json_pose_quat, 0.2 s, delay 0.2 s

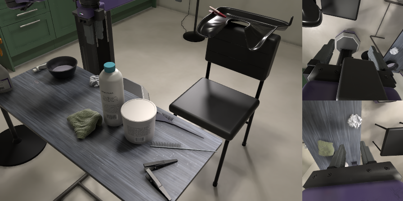R 410 -438 969, 0 0 -100, -12 99 0, 41. L 530 -17 1045, 0 0 -100, 0 -100 0, 94. Camera 1165 -1053 1430, -48 61 -62, 78 62 1
{"right": {"position": [0.410, -0.438, 0.969], "rotation": [0.000, -0.062, 0.998, 0.001], "gripper": 0.041}, "left": {"position": [0.530, -0.017, 1.045], "rotation": [0.000, 1.000, 0.000, 0.000], "gripper": 0.094}}

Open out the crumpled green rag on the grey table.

{"right": {"position": [0.421, -0.507, 0.959], "rotation": [0.002, -0.332, 0.943, -0.001]}}
